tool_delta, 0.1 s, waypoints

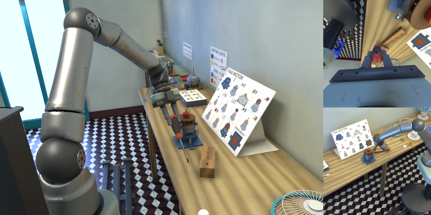R 18 441 936, 27 86 -43, 85 0 53, 29. Base. Camera 610, -2 38 93, 100 7 0

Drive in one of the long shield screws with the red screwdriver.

R490544419492534481491 B500500500
